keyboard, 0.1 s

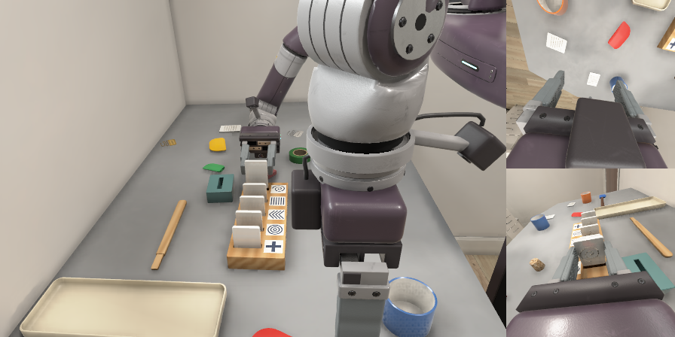R -18 402 713, -11 25 -96, -99 -1 11, 49. L 65 254 224, 0 100 0, 10 0 100, 94. Base. Camera 484, -3 49 87, 100 6 0

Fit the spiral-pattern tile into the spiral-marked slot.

R> f2 x10
